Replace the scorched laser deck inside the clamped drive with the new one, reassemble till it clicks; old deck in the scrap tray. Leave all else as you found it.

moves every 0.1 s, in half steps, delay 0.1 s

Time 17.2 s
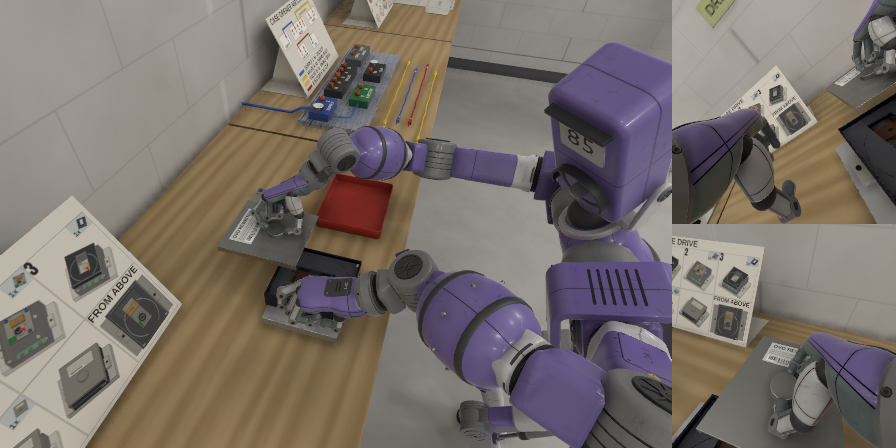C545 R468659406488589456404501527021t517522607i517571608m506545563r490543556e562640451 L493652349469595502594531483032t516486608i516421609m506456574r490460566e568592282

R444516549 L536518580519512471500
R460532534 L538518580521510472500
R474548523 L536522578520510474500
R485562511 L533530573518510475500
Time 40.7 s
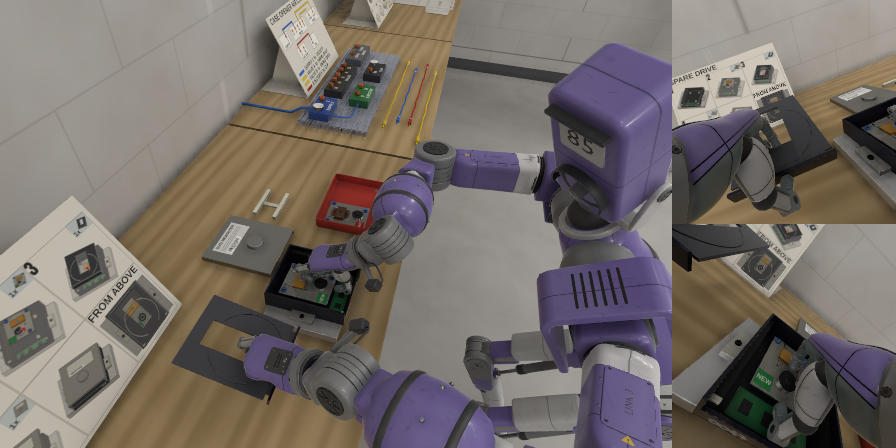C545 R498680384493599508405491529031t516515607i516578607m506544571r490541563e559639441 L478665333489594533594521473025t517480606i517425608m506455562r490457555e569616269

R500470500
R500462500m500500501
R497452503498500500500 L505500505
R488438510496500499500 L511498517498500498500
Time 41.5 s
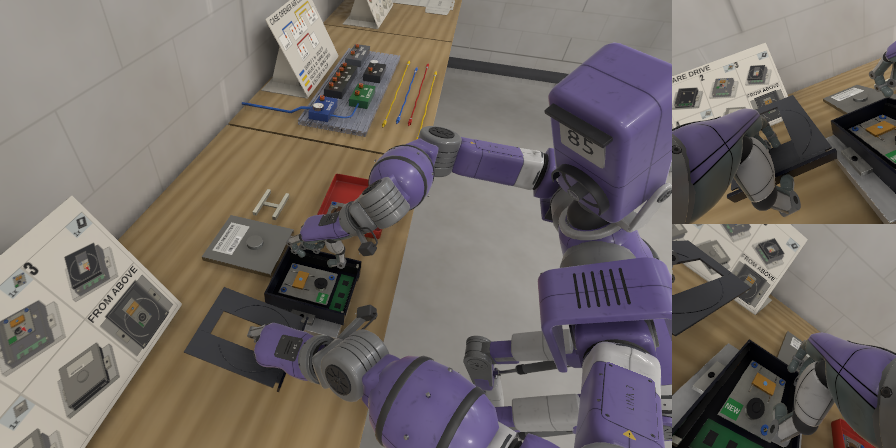C545 R491661390492600500405493529031t516515607i516579607m506544574r490540566e560630446 L484664341492594532595517473025t517480606i517425608m506455562r490457555e567611272

R420498566471498504500 L553496577496500491500
R415502569468498505500 L554494582494500490500
R415504571468498505500 L553494583494500490500
R417506570468498505500 L553496583496500491500
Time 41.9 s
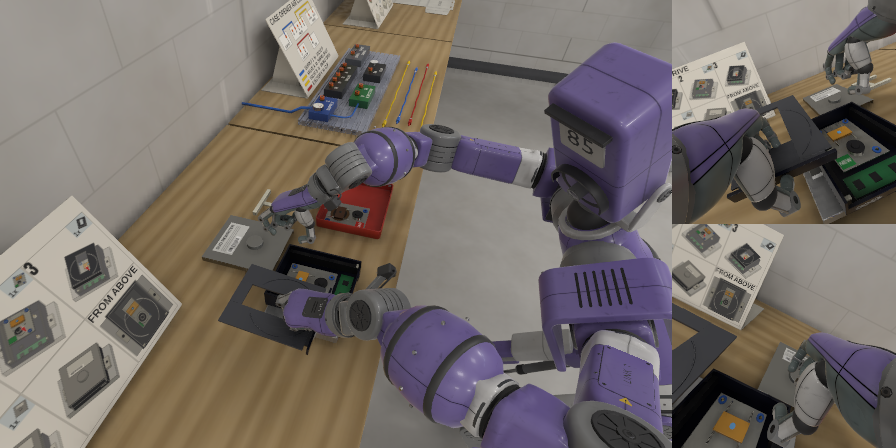C545 R474660403491597477404498529031t516515607i516579607m506544574r490540566e562634450 L496663358498596528596510473025t517480606i517425608m506455562r490457555e563600280

R426516557472498506500 L551500577496500491500
R438534548478498505500 L549506574496500491500
R455552535485498505500 L543516563496500491500
R473566521491500504500 L531528546e473498537
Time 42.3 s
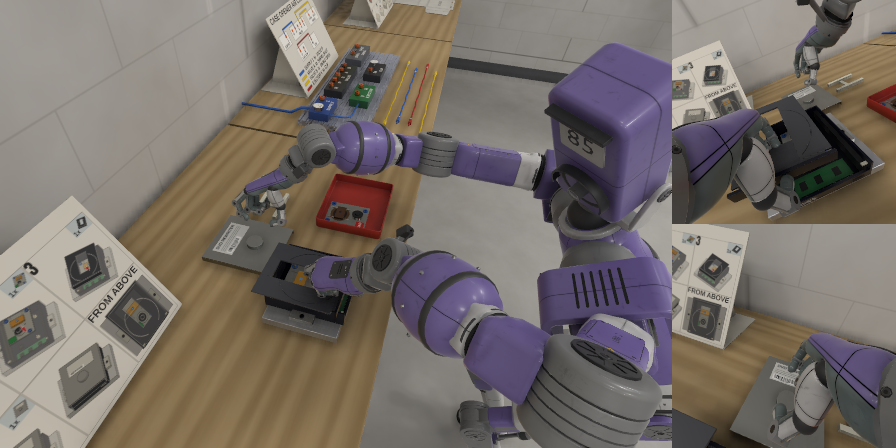C545 R459665415489591459404501527031t516515607i516579607m506544574r490540566e560637444 L507664374504597524596503473025t517480606i517424608m506455562r490457555e558592293

R486562507 L518532529498500498500t500489497i502513495e471518518
R494550501 L509530514e476524505
R498530500 L505520505e486518499
R500514500500500500500 L502510500
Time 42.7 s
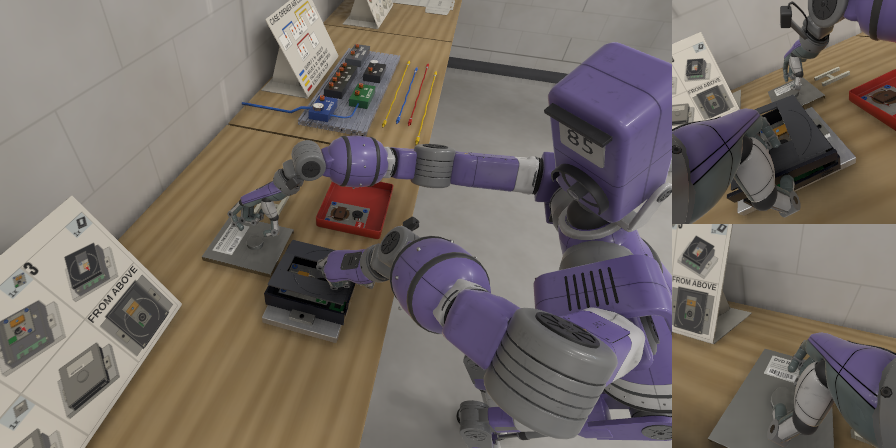C545 R456677417488589457404500527031t516515607i516579607m506544574r490540566e560642443 L511670380506597523596500473026t516480607i517425607m506455562r490457555e553596295

hold
hold
hold
L500510500502500498500
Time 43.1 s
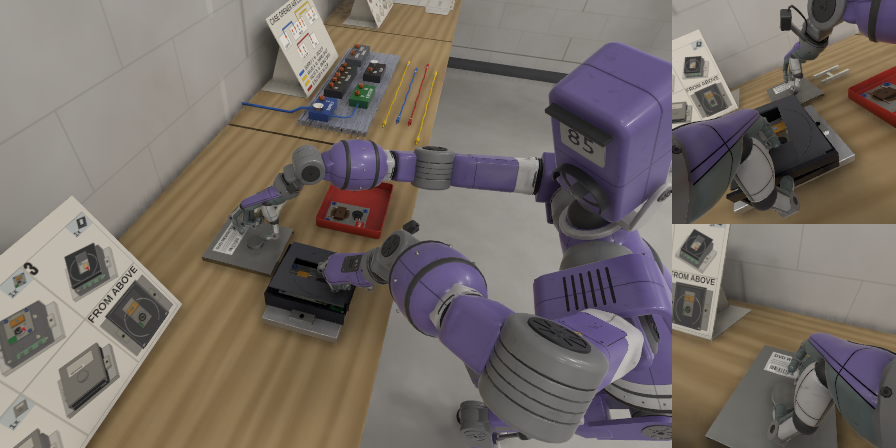C545 R456678416488589457404500527031t516515607i516579607m506544574r490540566e560642443 L511671380506597523596500473026t516481607i517425607m506455562r490457555e553596295

L500520500503498497500
L500522500
L500514502
L501508506
